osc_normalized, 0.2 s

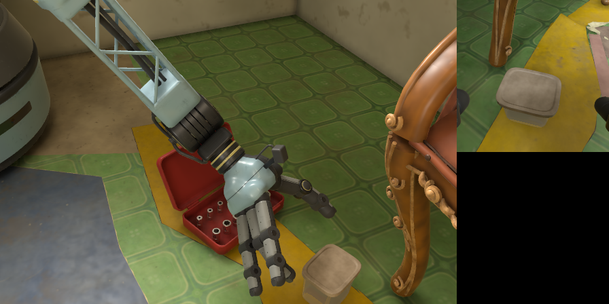R 993 -84 124, 82 -19 -54, -22 -98 2, 140, tips 0 -83 176, 30 123 158, 0 81 178, -30 125 157. Camera 1035 -604 716, -26 73 -63, 94 34 1

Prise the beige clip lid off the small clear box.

[0.048, -0.004, -0.070, -0.022, -0.053, -0.002, -0.72, 0.000, 0.032, -0.004, 0.000, 0.000, 0.000, 0.000, -0.040, 0.002, 0.000, 0.000, 0.000]
